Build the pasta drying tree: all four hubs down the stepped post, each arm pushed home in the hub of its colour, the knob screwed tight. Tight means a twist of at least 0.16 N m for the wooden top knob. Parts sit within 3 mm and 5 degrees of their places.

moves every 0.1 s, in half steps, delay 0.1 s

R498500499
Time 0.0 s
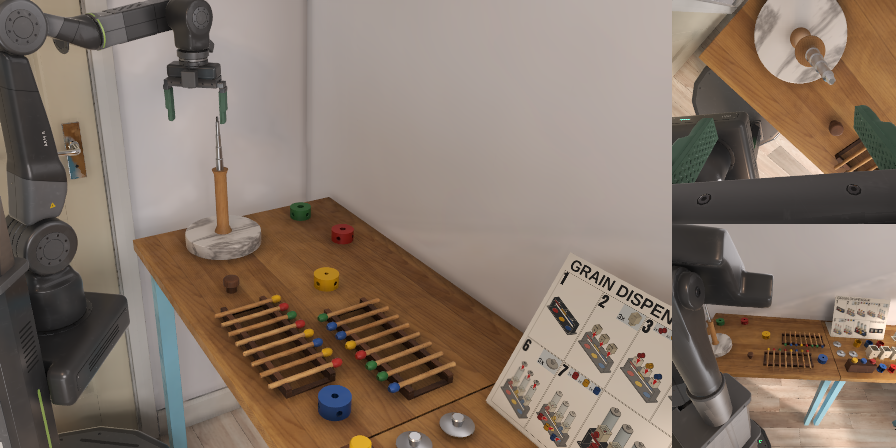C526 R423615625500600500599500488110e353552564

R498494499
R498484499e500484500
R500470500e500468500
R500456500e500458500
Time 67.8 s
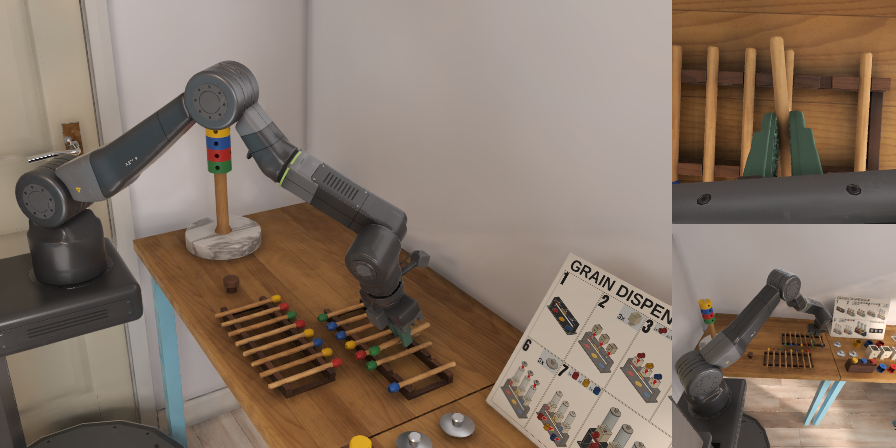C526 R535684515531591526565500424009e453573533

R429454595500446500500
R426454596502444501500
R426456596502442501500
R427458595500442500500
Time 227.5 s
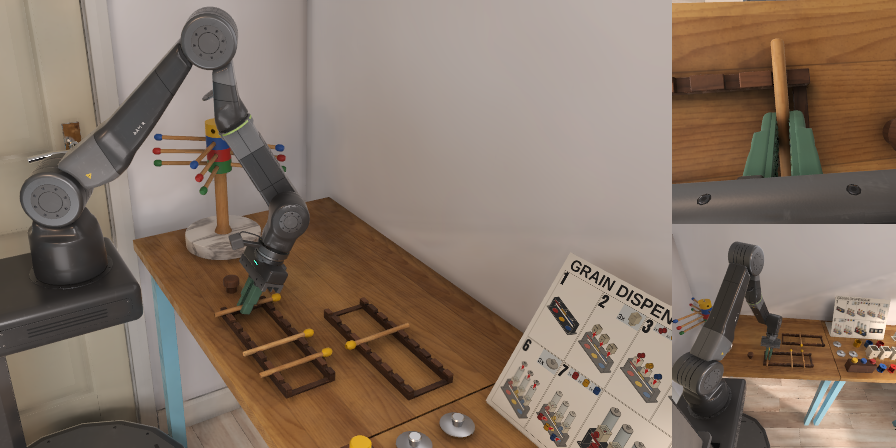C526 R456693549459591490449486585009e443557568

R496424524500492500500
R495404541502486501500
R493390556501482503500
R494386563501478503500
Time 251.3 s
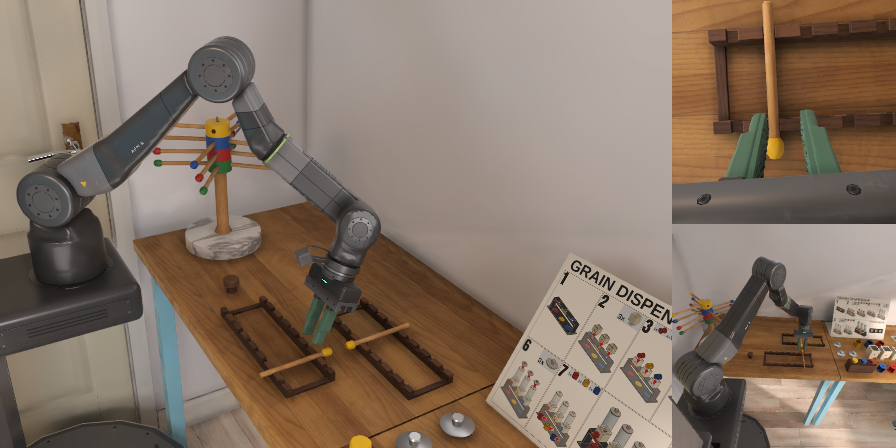C526 R494684511465591479447500585026e451567548

hold
hold
hold
hold
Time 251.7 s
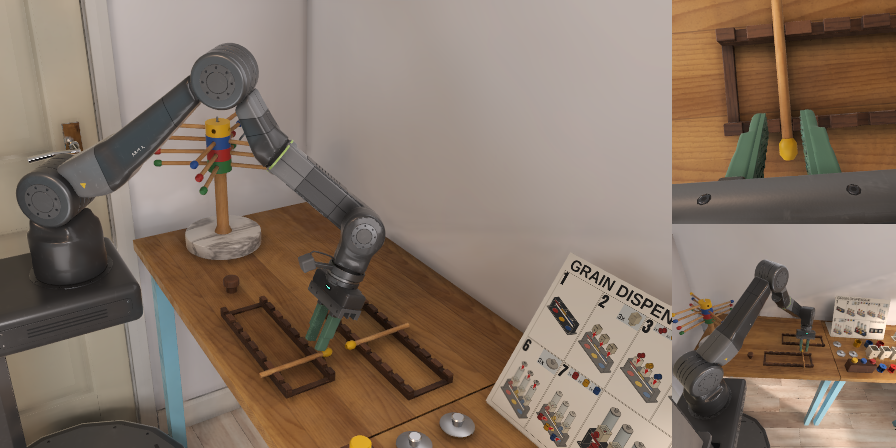C526 R495685509465591479448499586026e452569546

R497496503
hold
hold
R497498501
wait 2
R485504493
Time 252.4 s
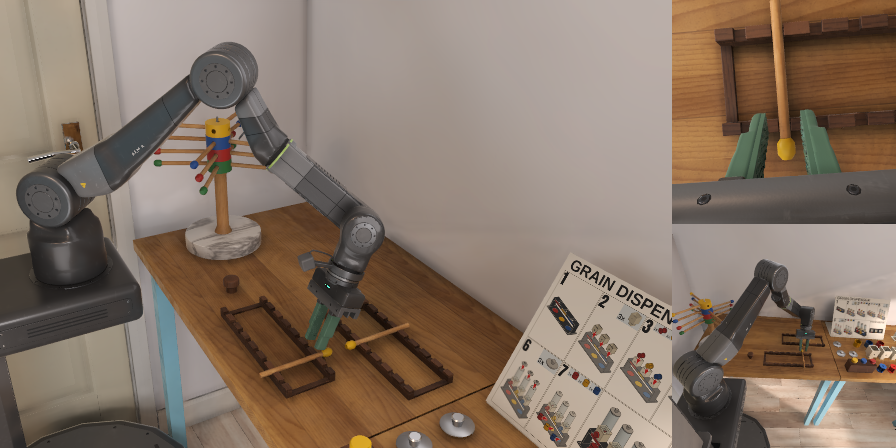C526 R494685509465591479448500585026e452568547

R472512485
R457528474
R449542471
R460540478
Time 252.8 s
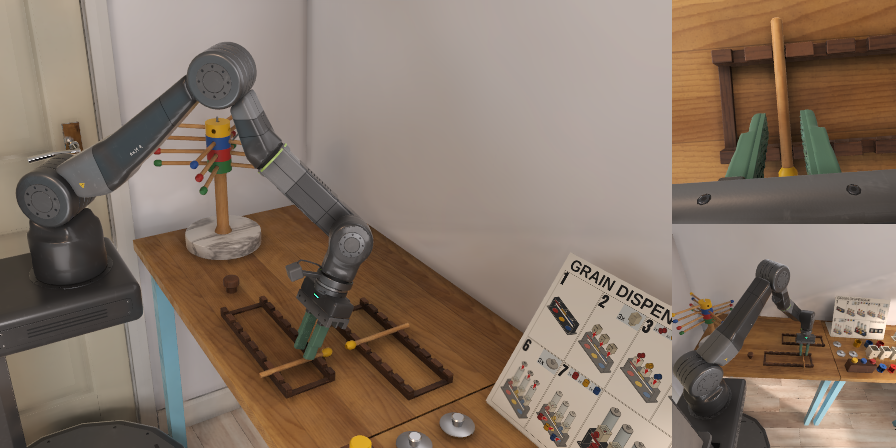C526 R488690505465591479448500585026e452568544

R477526488
R489512495
hold
hold
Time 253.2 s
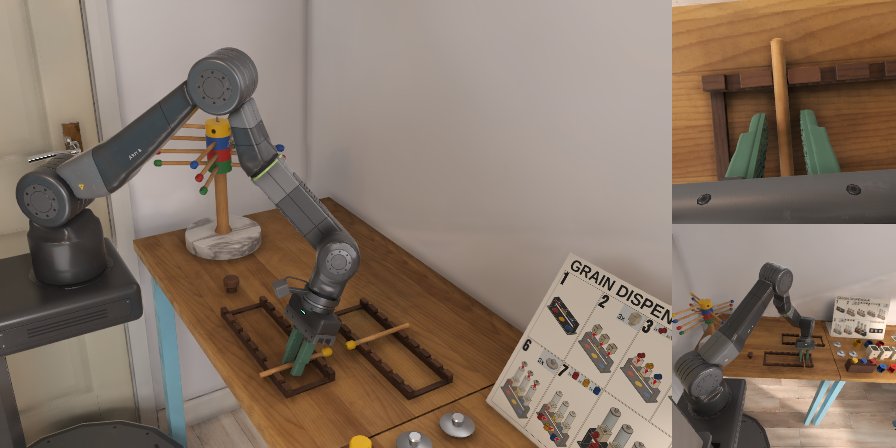C526 R484695503465591479448500585026e452570541

hold
R497498501498500499474
hold
hold
hold
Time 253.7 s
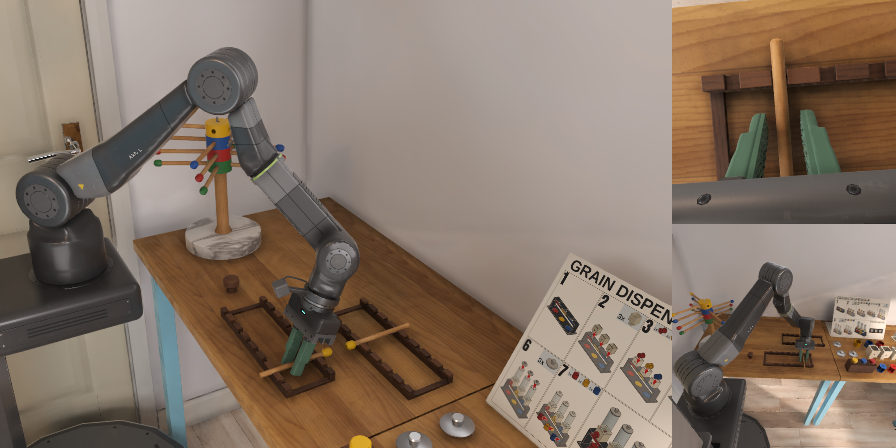C526 R484695503465591478448500585026e452570542

hold
hold
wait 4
R497486501
R497470503500498500500
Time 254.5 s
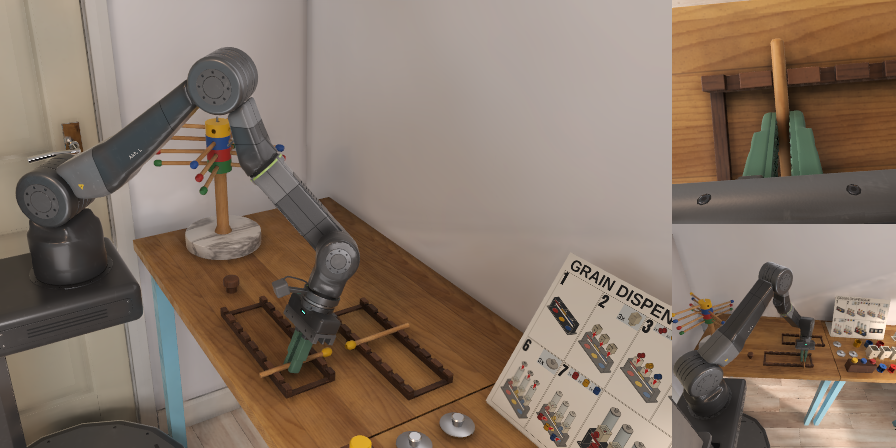C526 R484695503465591478448500585009e452570542

R496452509500486500500
R492438518500470500500
R486430531499450497500
R482426540499434497500
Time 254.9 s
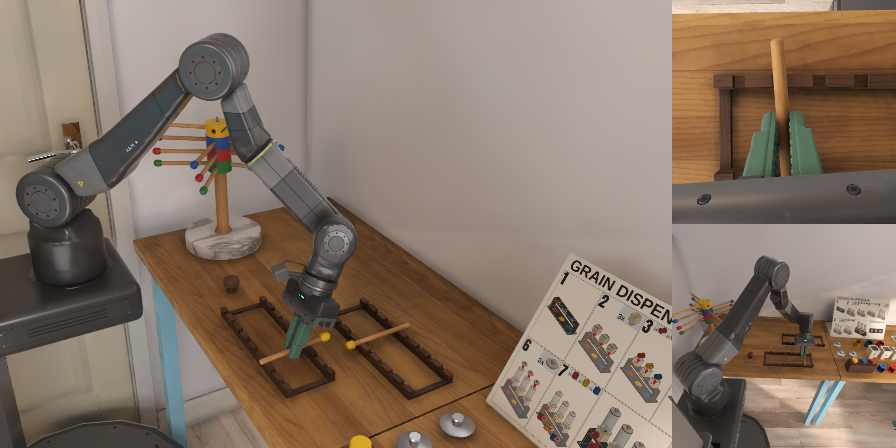C526 R483686504468591475439500579009e447562545

R481426548499426497500
R481430553501424498500
R481432557502424496500
R479434561502424496500
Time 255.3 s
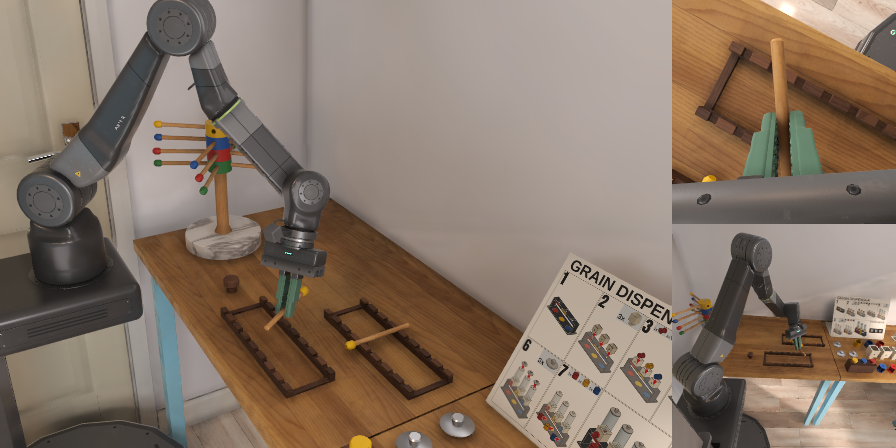C526 R480670515487592462407502537009e431546555

R478436565502424496500
R479440567502424496500
R477442571503424497500
R476444575503426499500
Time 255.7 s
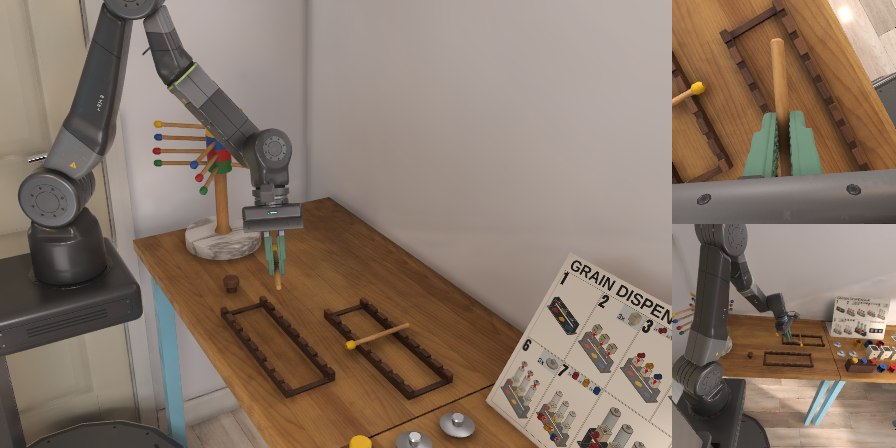C526 R476656528512592463402505480009e410533561

R474446578503426499500
R473450580503424497500
R472452582505424498500
R472454584504424500500
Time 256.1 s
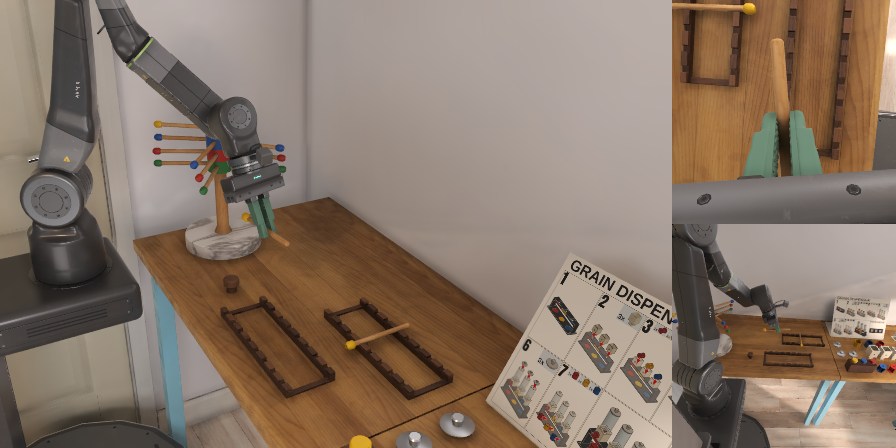C526 R470645545532592477429507430009e388525563

R471458585504424500500
R469462585506424501500
R468464586506424501500
R467466588505422502500
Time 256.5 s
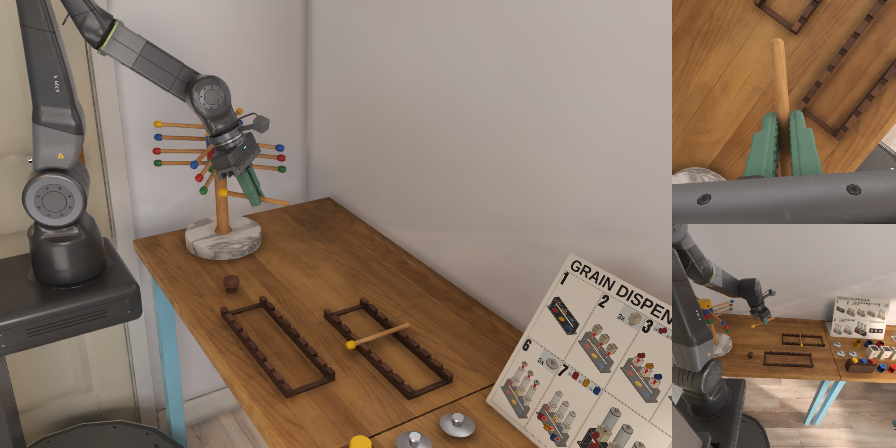C526 R464636563539592500478510403009e370523560

R465468588505422502500
R464470585505420502500
R462474580506418501500
R463474573505418502500
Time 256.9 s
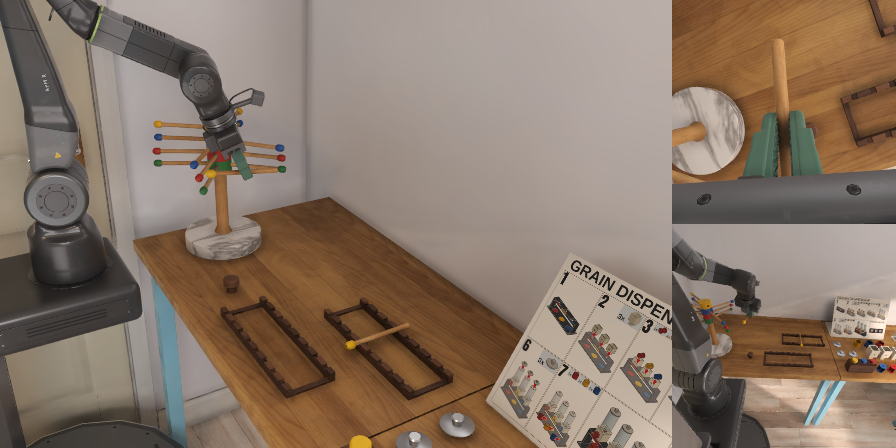C526 R456629581531592524535512407009e361523558

R465476570505416502500
R467478564505418502500
R470480552505426504500
R474482539505438504500
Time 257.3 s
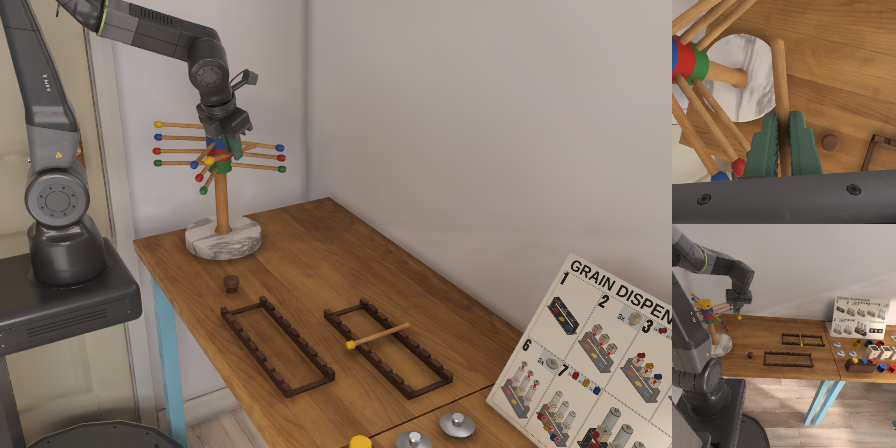C526 R448624596511591540582515445009e363523558

R482488525503456503500
R489494515502474501500
R494498508502488501500
hold
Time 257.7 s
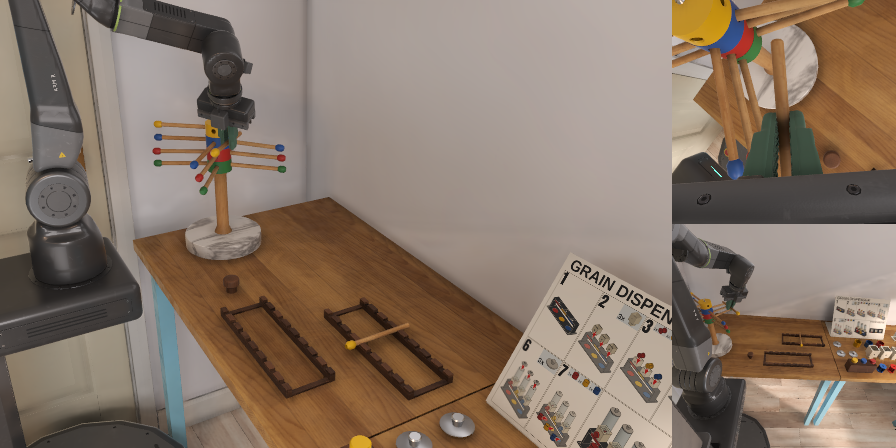C526 R444621602494590543596517476009e367523560

R500498500500500500500
hold
R500500500
hold
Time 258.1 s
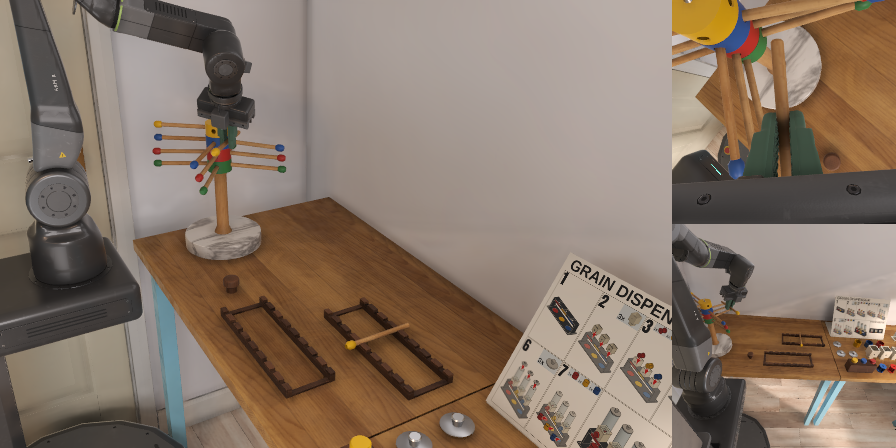C526 R444621602494590543596517478009e368523560

R502502501
R503502499
hold
hold
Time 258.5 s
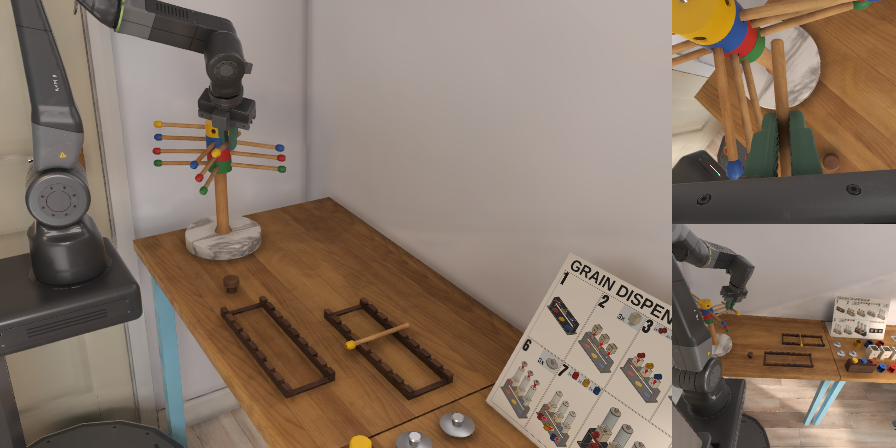C526 R444621602494590543596517478009e368523560

hold
R485502504
R467504510
R444506519500498500500
R429506521500496500500
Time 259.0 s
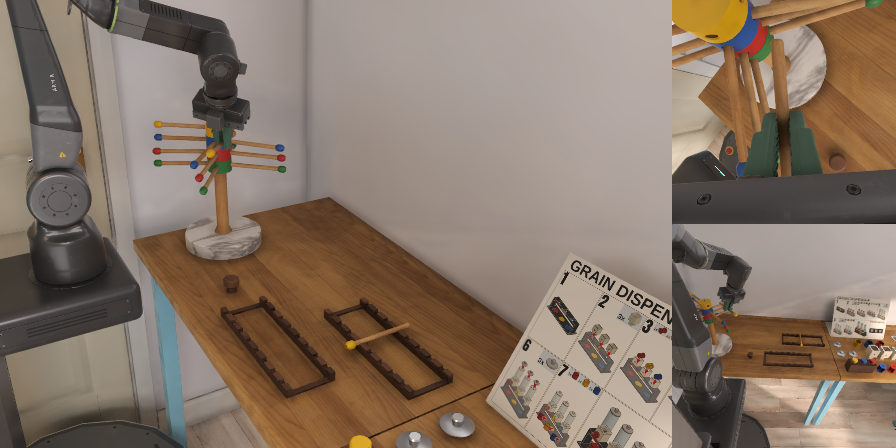C526 R440622604494590543596517478009e366523559

R439506519
R459504513
R483502510
R496502509
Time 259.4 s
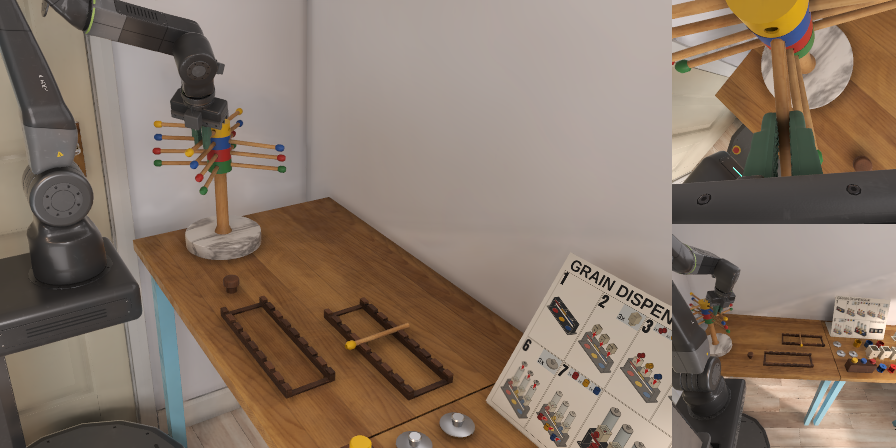C526 R428623607493590543596517480009e357523555

R501500512
R503500512
R502500510
R502500510
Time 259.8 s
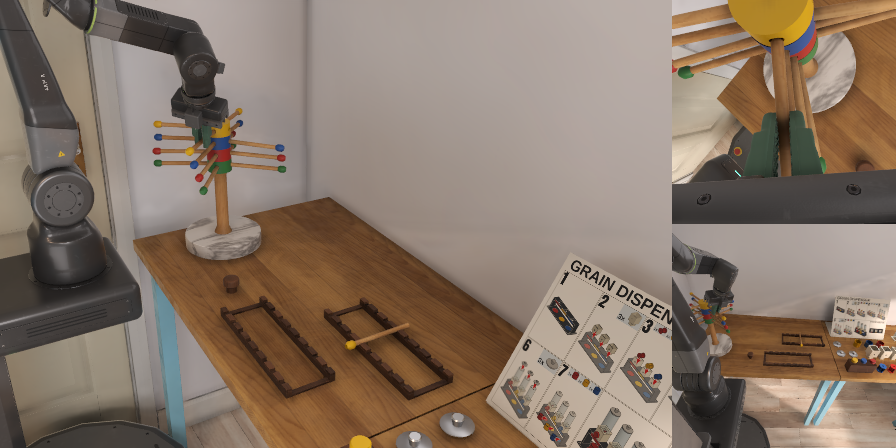C526 R429623610493590543596517480009e358523555

hold
hold
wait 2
R501500503
R501500507
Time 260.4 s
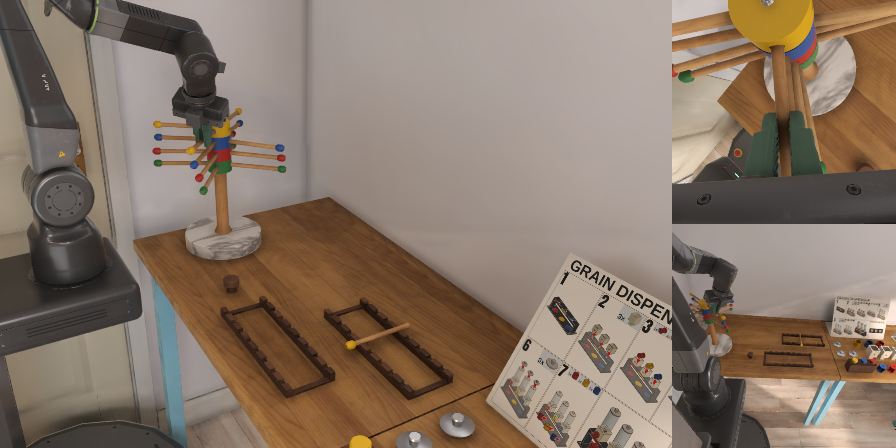C526 R429623611493590543596517480009e359523555

R502500510
R502500510
R502500510
R502500510
